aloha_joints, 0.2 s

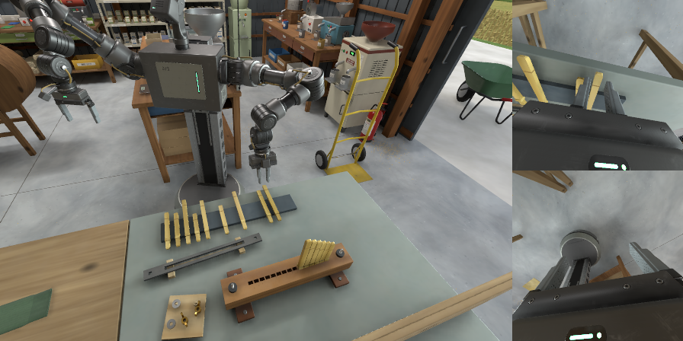R joints -24 144 28 128 -51 32 165, 408 -333 270, 0 0 -100, 0 -100 0, 110. L joints 107 61 -125 123 -66 -21 -9, 459 425 55, 28 12 -95, -39 92 0, 26. Torso joints 709. Base. Camera 1182 439 769, -74 -5 -67, -9 100 3
[1.862, 1.067, -2.174, 2.153, -1.159, -0.372, -0.149, 0.23, -0.413, 2.520, 0.494, 2.230, -0.889, 0.555, 2.875, 1.00, 0.709, 0.000, 0.000, 0.000]

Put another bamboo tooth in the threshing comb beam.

[1.841, 1.065, -2.177, 2.152, -1.145, -0.386, -0.149, 0.23, -0.412, 2.520, 0.494, 2.231, -0.889, 0.555, 2.875, 1.00, 0.709, 0.000, 0.000, 0.000]
